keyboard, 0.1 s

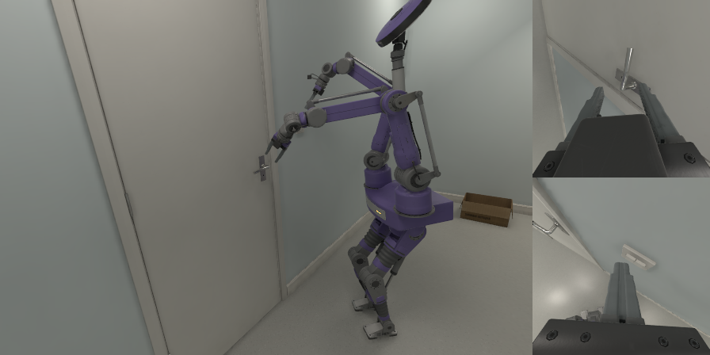R 244 68 1602, -56 82 15, 27 1 96, 0. L 6 275 1223, -41 72 57, -70 -64 31, 53. Camera 1385, -2 30 95, 100 8 0

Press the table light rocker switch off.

R> a1 f22 s1 i1 e1 j2 L> a10 f8 w9 k3 e1 j2
